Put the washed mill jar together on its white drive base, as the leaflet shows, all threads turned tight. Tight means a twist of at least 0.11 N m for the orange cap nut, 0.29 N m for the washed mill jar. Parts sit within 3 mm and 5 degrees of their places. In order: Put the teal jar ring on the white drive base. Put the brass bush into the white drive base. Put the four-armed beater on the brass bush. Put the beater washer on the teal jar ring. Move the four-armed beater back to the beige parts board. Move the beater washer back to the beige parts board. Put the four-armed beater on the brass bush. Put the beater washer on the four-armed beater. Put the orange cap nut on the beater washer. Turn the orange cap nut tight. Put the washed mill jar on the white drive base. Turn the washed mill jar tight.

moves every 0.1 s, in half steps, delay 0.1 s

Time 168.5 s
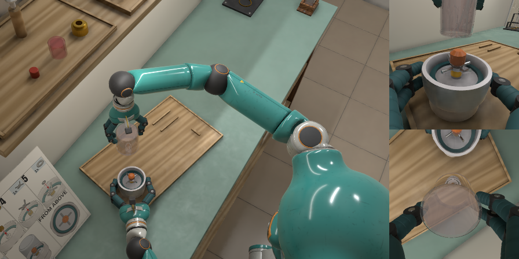C555 R469790445500600500407500462064t500455646i512537647m488536647e535751474 L475817416481517597598500519084t500554645i512453647m488452647e527804298

R503488485499424503500
R503490485498426501500
R505490484498426501500
R505490484501426502500
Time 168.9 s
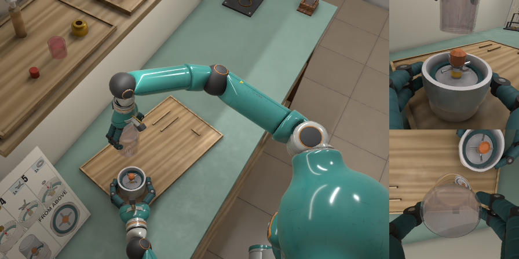C555 R470787442500600500441500419064t500455646i512537647m488536647e534751473 L475817416481517597598500519084t500554645i512453647m488452647e527804298

R503492485501426502500e497492495
R503492485498426501500e501488497
R505492484498426501500e504480500
R505494484499426503500e502480499
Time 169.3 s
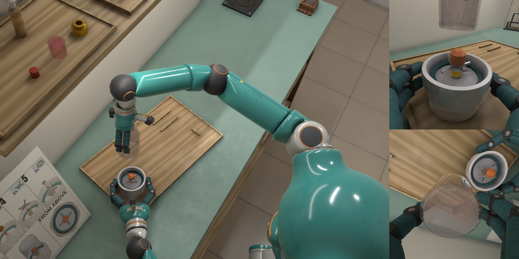C555 R471786439500600500492500400064t500455646i512537647m488536647e534749472 L475817416481517597598500519084t500554645i512453647m488452647e527804298

R504492482499426503500
R504496482501426502500
R506494481501426502500
R505494479498426501500
